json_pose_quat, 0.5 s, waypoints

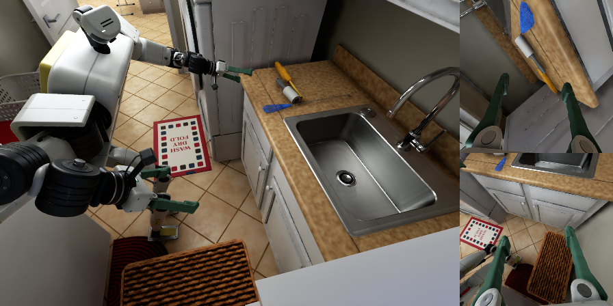R 340 -455 1191, 55 35 -76, 53 -85 0, 124. L 654 244 1070, 93 6 -37, -31 68 -67, 120. Camera 437 -764 1686, 9 63 -77, 99 -15 -1
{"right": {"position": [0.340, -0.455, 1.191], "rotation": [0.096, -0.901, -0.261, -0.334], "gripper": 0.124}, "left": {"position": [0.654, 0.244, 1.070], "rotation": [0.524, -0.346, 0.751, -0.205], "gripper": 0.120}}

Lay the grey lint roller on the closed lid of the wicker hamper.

{"left": {"position": [0.758, 0.231, 1.062], "rotation": [0.314, -0.538, 0.738, -0.261], "gripper": 0.068}}
